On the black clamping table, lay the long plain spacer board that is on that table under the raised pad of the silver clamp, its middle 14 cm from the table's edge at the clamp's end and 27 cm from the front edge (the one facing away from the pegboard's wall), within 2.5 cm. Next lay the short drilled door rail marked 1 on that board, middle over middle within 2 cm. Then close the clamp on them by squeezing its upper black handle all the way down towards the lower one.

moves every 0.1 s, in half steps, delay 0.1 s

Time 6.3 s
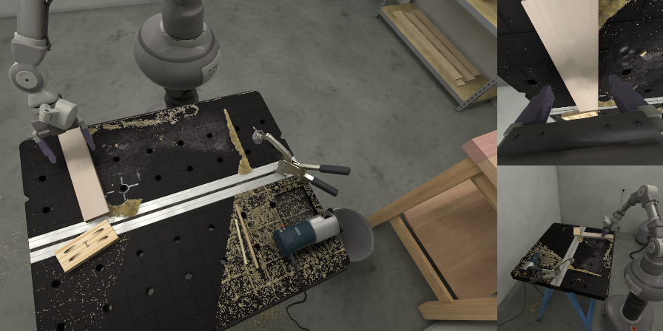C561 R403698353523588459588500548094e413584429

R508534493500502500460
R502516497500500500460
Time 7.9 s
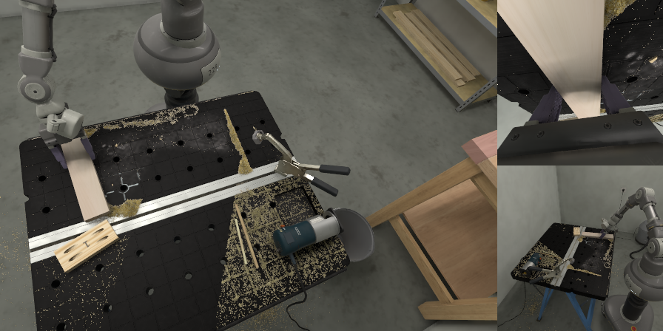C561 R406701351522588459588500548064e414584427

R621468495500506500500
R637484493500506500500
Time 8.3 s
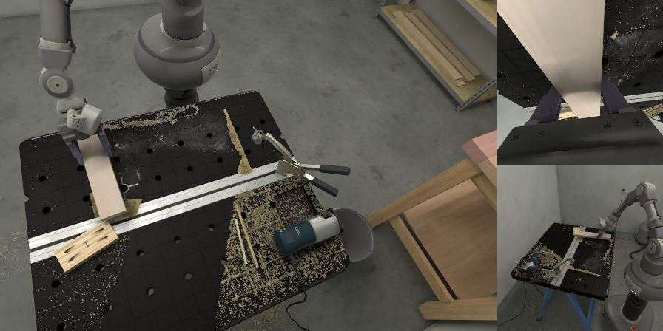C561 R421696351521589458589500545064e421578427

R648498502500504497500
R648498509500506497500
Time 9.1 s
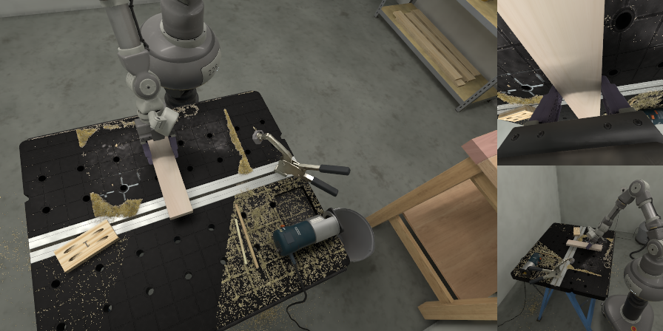C561 R471696357518588457592500538064e439573421

R627498574500504497500e528504484
R625498580498504499500e536506480
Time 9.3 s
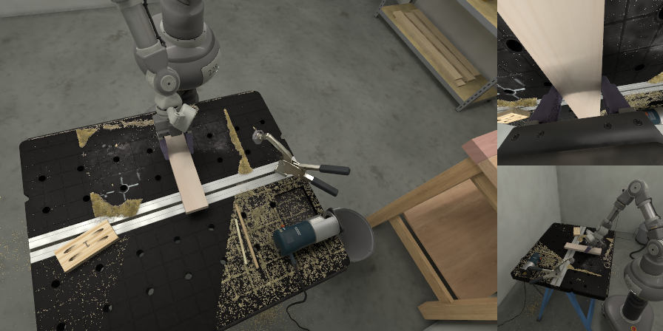C561 R482696363517588456593500537064e441573420

R623498583500504500500e547508476
R621498585500504500500e558510472
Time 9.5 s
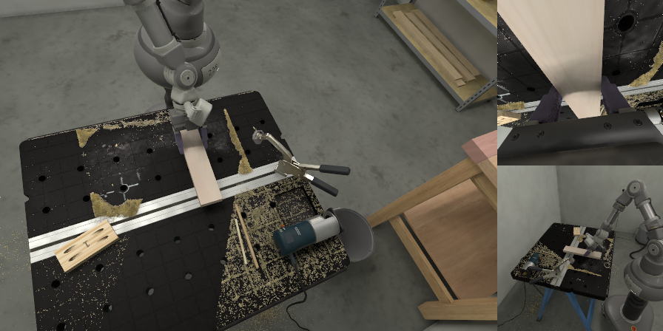C561 R489696367517588456593500536064e442573419

R621498585501504498500e566514471
R620502581501504498500e576518468
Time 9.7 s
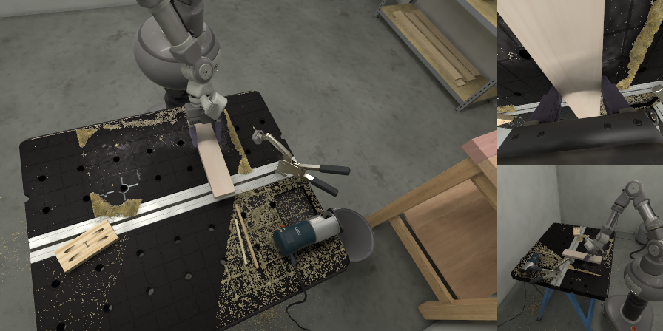C561 R502696376516588456594500534064e449574416

R619508568501504498500e584526464
R616514550e589538461
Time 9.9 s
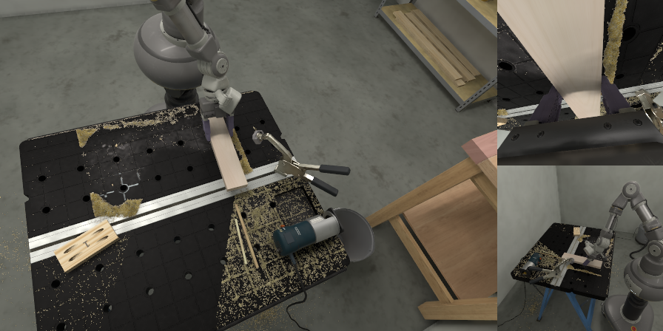C561 R509696381516588456594500533064e452575414

R600520528500502500500e579542460
R578522508
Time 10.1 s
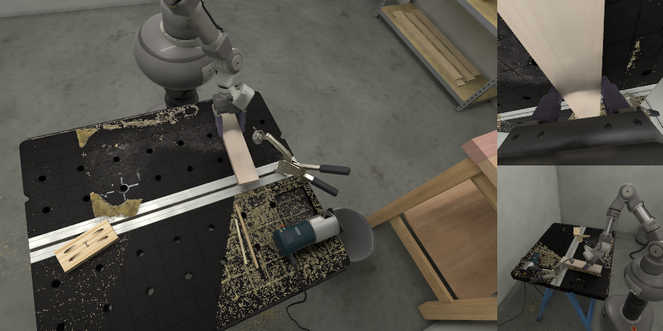C561 R521698386515588456595500532064e463579410

R548516497
hold
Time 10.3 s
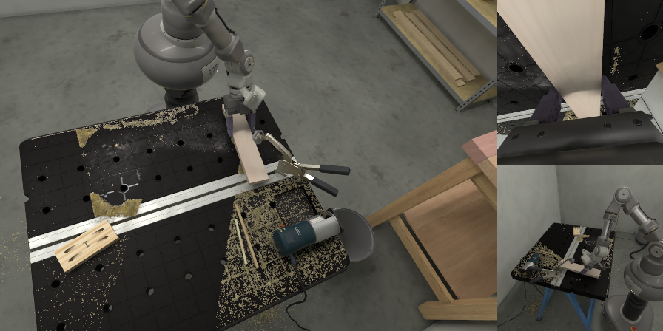C561 R526699387514589456595500531064e466580408

R507502498
hold
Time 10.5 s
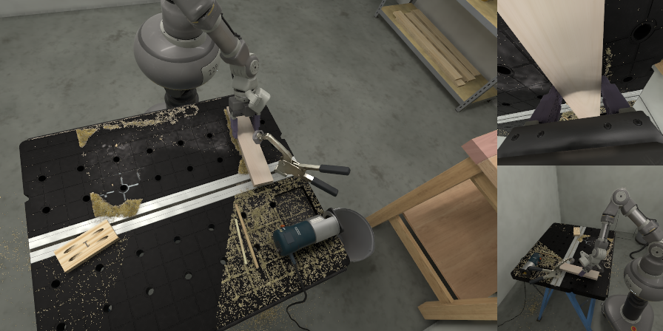C561 R529701386515589456595500531064e468582407

hold
hold
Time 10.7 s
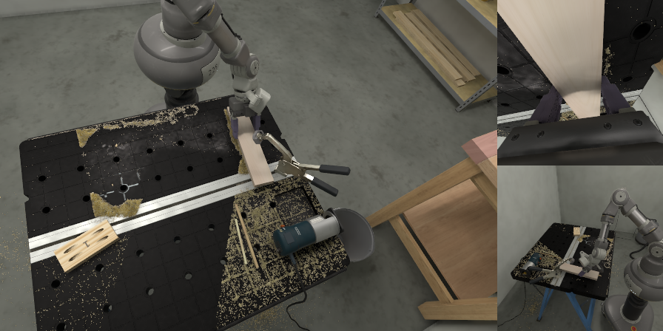C561 R529701386515588456595500531064e468582407

R503502490
R507506478
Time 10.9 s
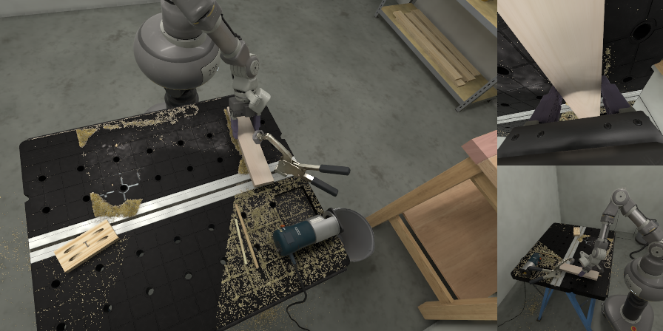C561 R529701386515588456595500531064e468582407

R510512467
R510514467
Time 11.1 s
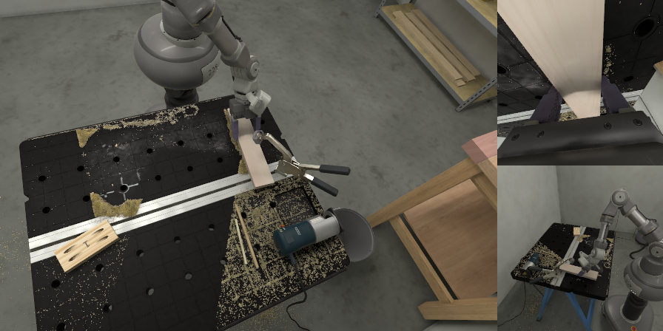C561 R529702384515589456595500532064e468583406

R507516475497502500500
R505520484497502500530
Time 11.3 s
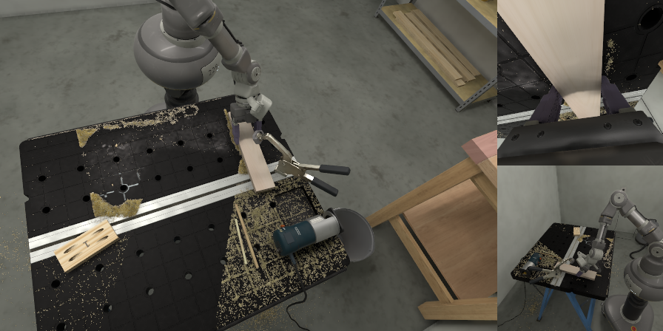C561 R530703382515589456595500532064e469584405

hold
R501508496
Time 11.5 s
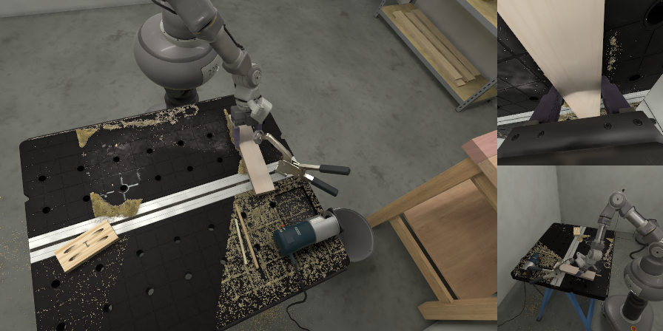C561 R531705380514588455595500531064e470587404

R500502500
hold
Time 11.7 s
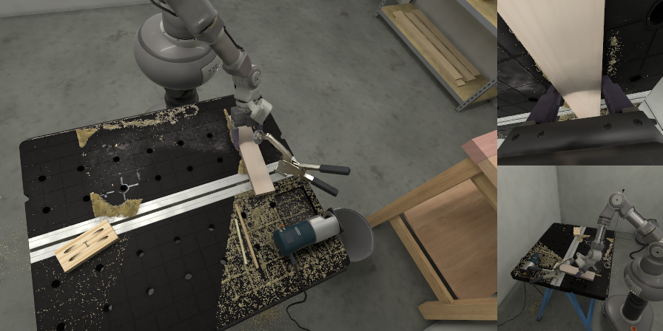C561 R531705380514588455595500531081e470587404

hold
hold
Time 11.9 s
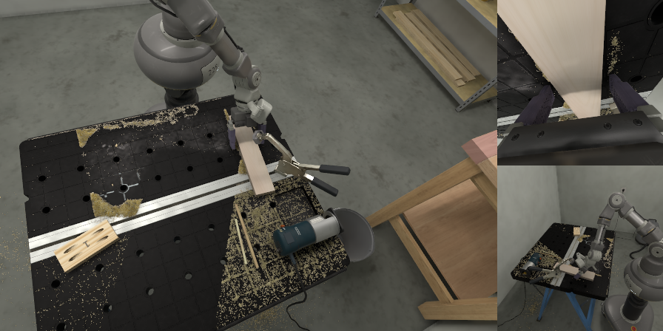C561 R531705380514588455595500531094e470587404

hold
R495478516e489482511
R486458527
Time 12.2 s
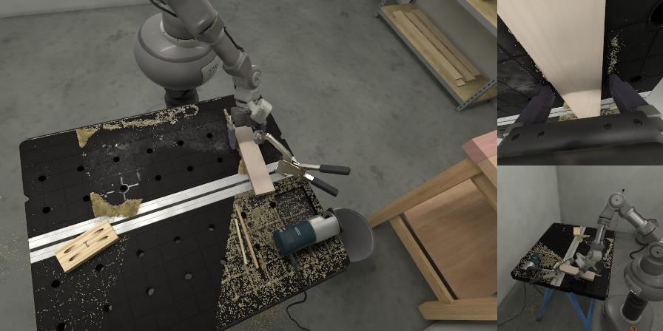C561 R531705380514588455595500531094e470587404

R466438524500506500500
R444436504500516500500
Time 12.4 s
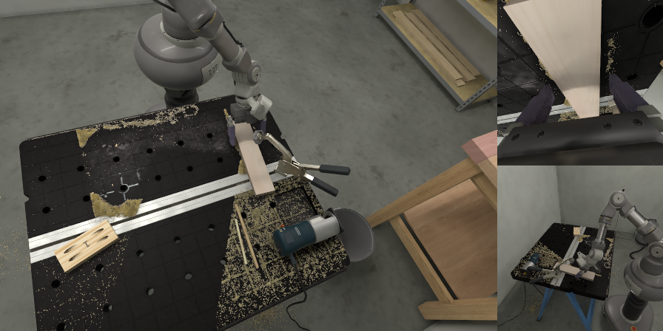C561 R530702383514588455595500531094e469585405

R422452464500526500500e452448541
R405470430502536501500e448468528
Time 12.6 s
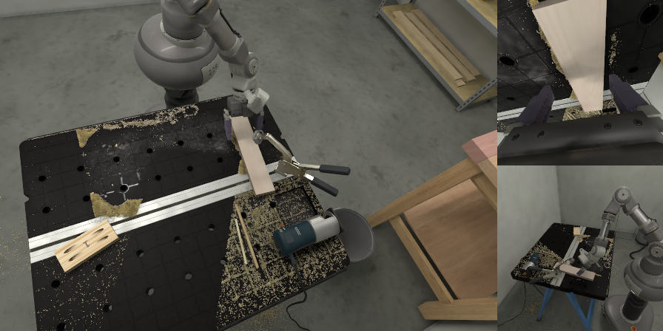C561 R525696383512588454596500526094e467579409

R393486406502540501500e448486515
R390490397500542500500e451494510
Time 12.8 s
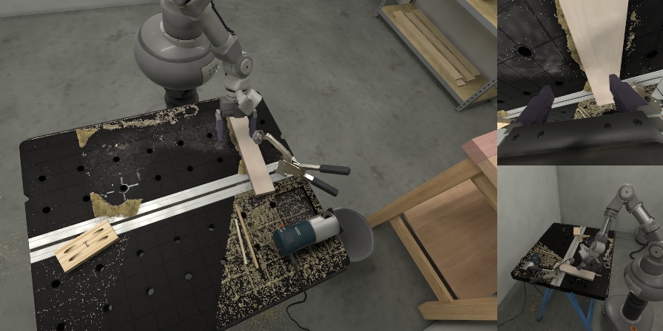C561 R515694375506588454599500514094e460576412

R389492395500542500500e455500505
R387490394500542500500e459504504
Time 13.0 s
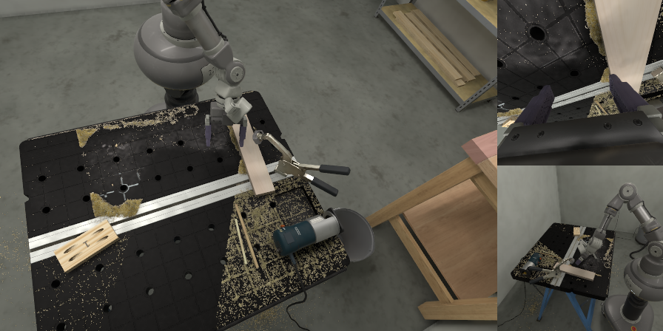C561 R509694369502588453600500505094e458575413

R389490395500542500500e463508499
R388490397499542502500e467514494
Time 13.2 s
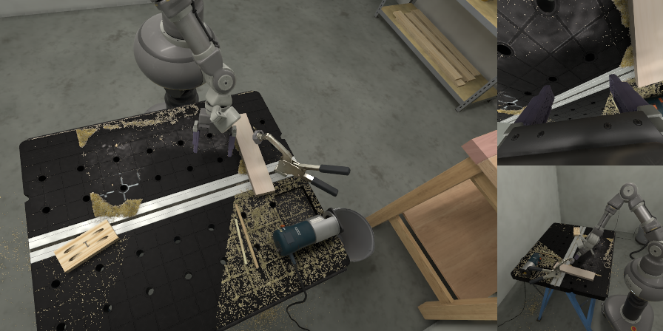C561 R500693360497589454600500493094e455576413

R388490397499544502500e467520490
R388492397499544502500e468528485
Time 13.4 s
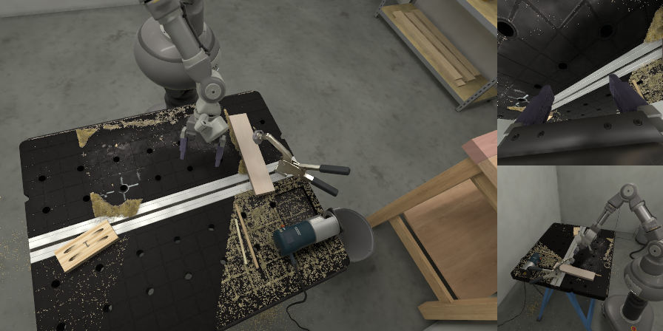C561 R491692352492589454598500481094e452577413

R389490395499542502500e470534484
R389492398498542499500e470540479
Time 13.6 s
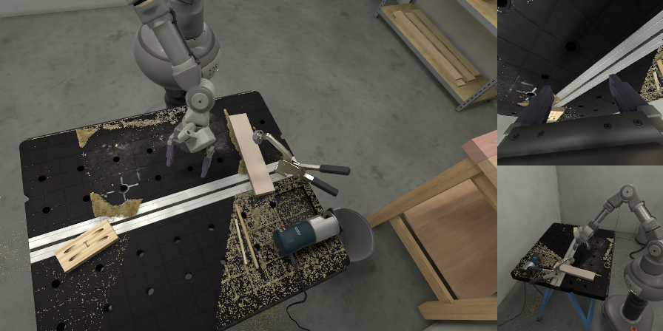C561 R482692343486589456595500469094e449579412

R390490397497542500500e473546476
R391490399497542500500
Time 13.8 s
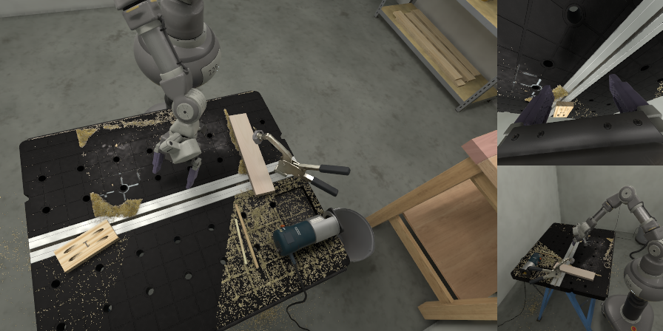C561 R470691333480589458590500456094e445583409

R391490399499542502500
R391492399499542502500
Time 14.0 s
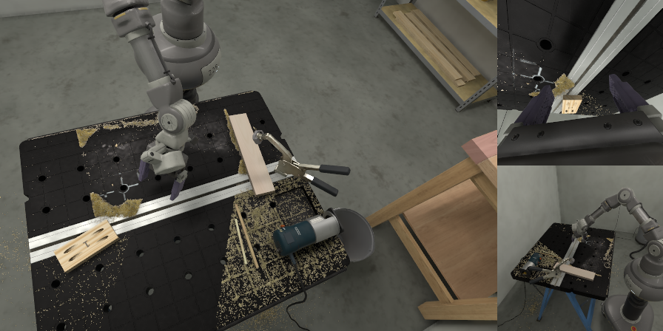C561 R464690326476588460585500448094e444586408

R392494398499540502500
R395500400499538502500
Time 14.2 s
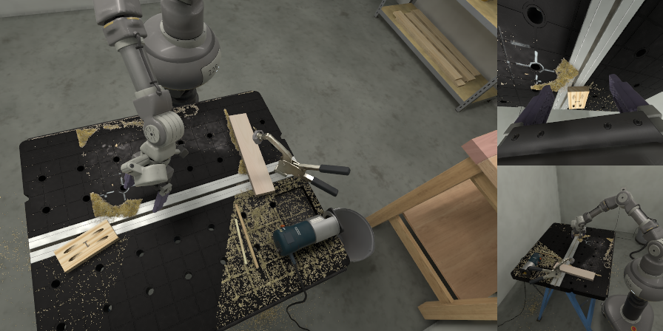C561 R453690316470589464577500436094e443594404

R398508403499532502500
R406516409499526502500
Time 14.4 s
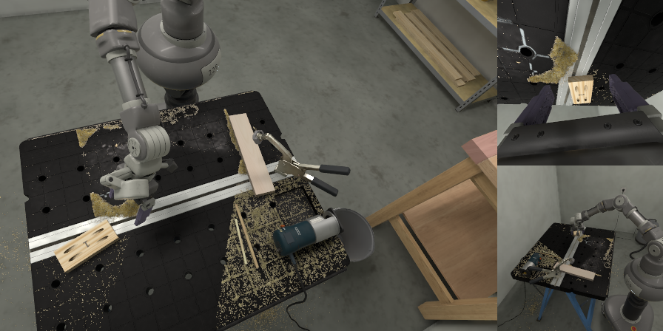C561 R444690308467589468570500429094e443602400

R421522423497516500500
R440524440
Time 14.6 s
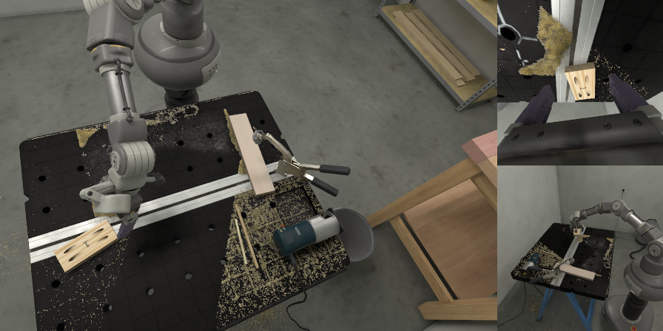C561 R439691303465589470566500425094e443606399

R464518464
R484510482499500502500
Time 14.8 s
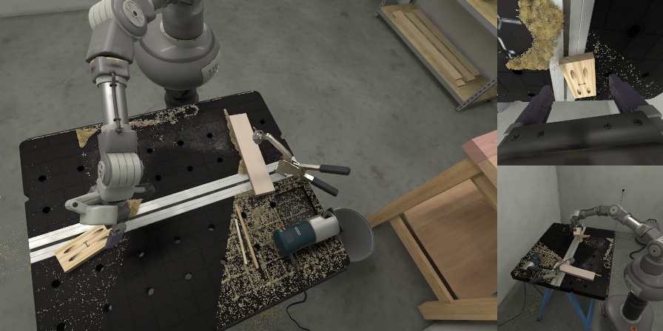C561 R433693298465589470565500424094e444614396

R498504493499500502500
hold
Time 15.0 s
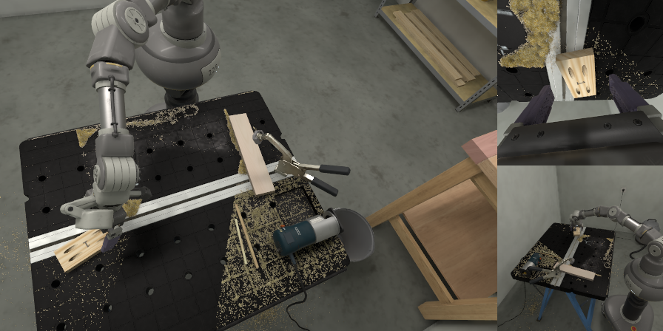C561 R432694297465589470565500424094e445618395

hold
hold
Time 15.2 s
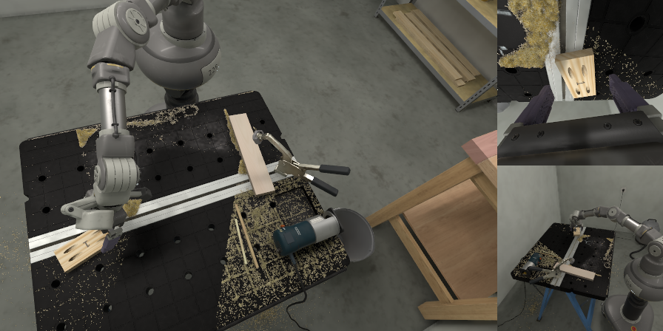C561 R432694297464588470564500423094e445618395

R494520498
R488542493
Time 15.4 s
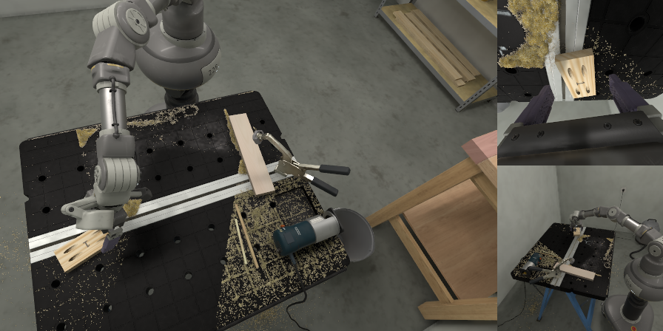C561 R432694297464588470564500424094e445618395

R483560489
R483560489500500500460
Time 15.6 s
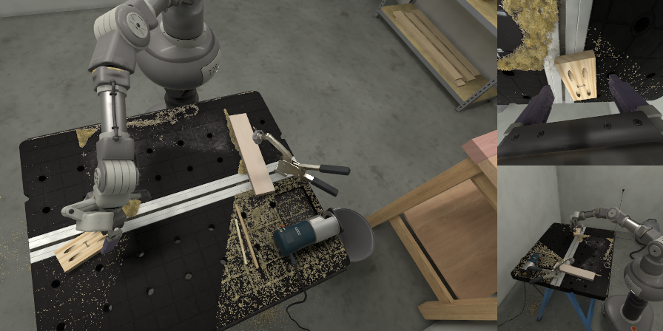C561 R431698296464588470564500424094e445620395

R489544494500500500460
R495526496499500502460
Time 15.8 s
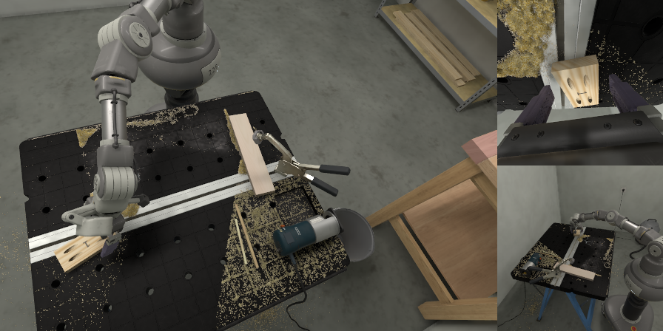C561 R430704295464589470564500423086e446627393

R498510499499500502460
R500502500499500502460
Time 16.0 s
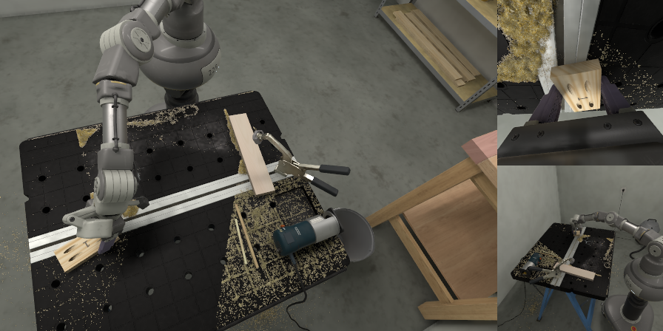C561 R430705295464588470564500423063e446628393

R500502500500500500490
R500502500500500500490
R500502500500500500490
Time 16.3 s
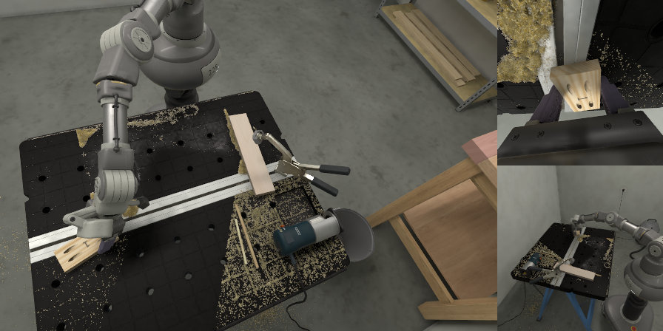C561 R430705295464588470564500423063e446628393

hold
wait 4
R503478502
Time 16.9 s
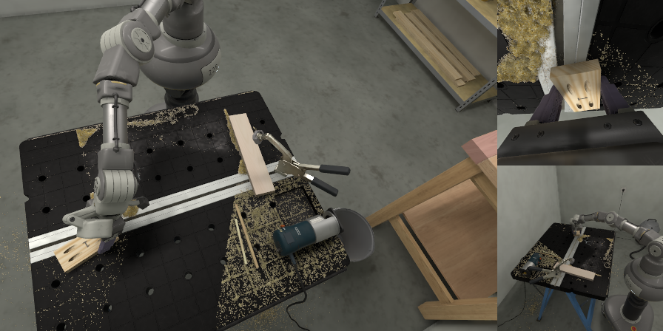C561 R430705295464588470564500423063e446629393

R509454507
R526432523500494500500
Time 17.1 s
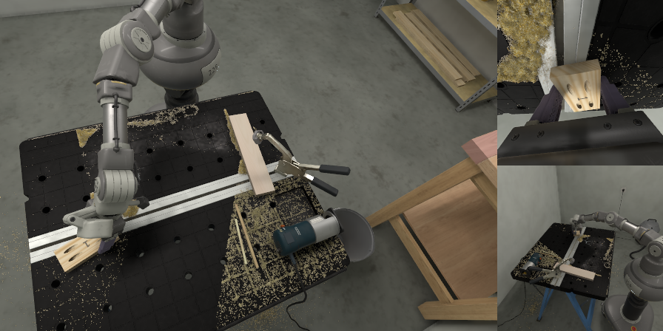C561 R430703295464588470564500423063e446626394

R547430544500486500500
R573450570500474500500
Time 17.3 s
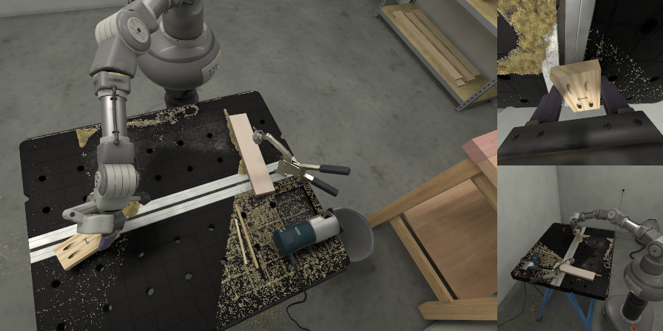C561 R433697297465588469566500425063e444618395

R592472590500466500500
R602490603501462498500
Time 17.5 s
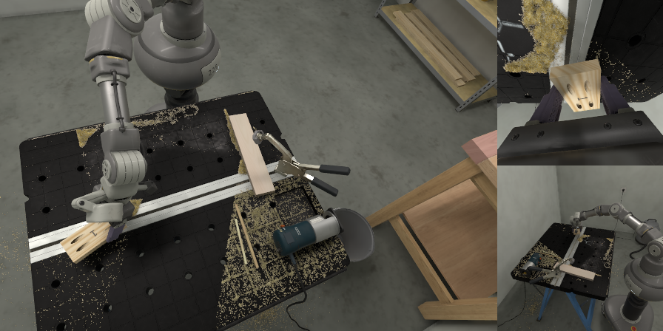C561 R438694302466588466571500429063e442612397

R607498609503460500500
R607500609504460498500
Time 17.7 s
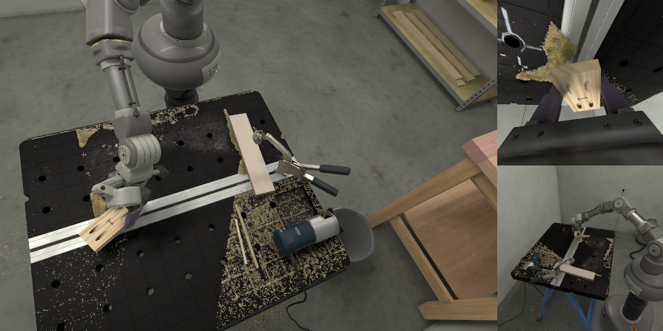C561 R446693310470588462578500438063e441602401

R610500609503460500500e512424537
R611500608501460498500
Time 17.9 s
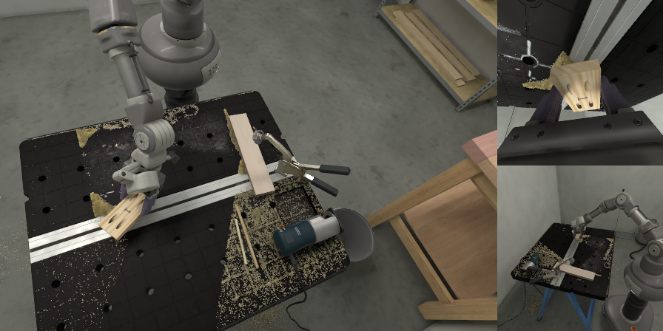C561 R454693318474588460585500447063e441594404

R611500608501460498500
R611500608501460498500
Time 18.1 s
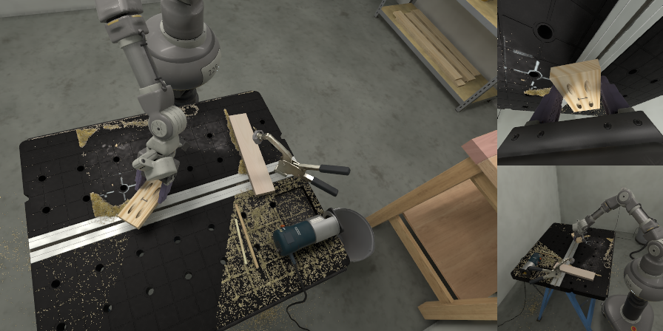C561 R463693327479588457590500456063e442589407

R611500608503460500500e529452525
R611502608503460500500e530460521
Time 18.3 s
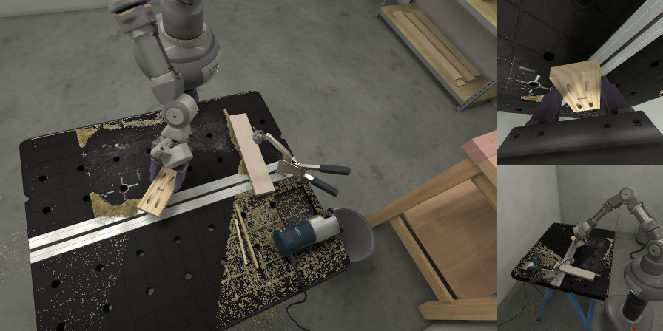C561 R474693337485588455595500469063e446581411

R611500608503458500500e526466518
R613500609501458498500e532472515
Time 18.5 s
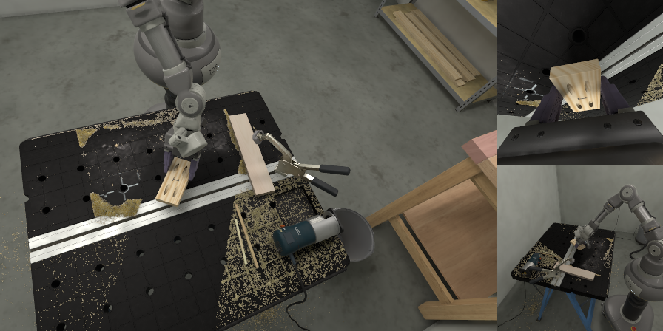C561 R483694346491588454598500480063e448579412

R610500609500458500500e531476512
R613500609500460500500e535482507
